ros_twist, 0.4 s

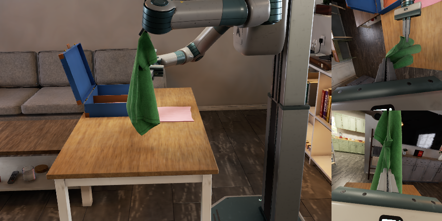R 544 -5 303, 14 99 -9, 99 -14 1, 3. L 546 61 522, 57 -9 -82, -82 0 -57, 3. Base. Camera 472 1636 701, -1 -95 -32, -100 2 -2

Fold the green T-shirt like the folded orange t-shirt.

right_twist: {linear: {x: 0.026, y: -0.063, z: 0.048}, angular: {x: -0.55, y: -0.20, z: -0.15}}
right_gripper: {position: 0.000}
left_twist: {linear: {x: 0.022, y: 0.060, z: -0.014}, angular: {x: 0.01, y: -0.04, z: -0.02}}
left_gripper: {position: 0.000}
cmd_vel: {linear: {x: 0.000, y: 0.000}, angular: {z: 0.000}}
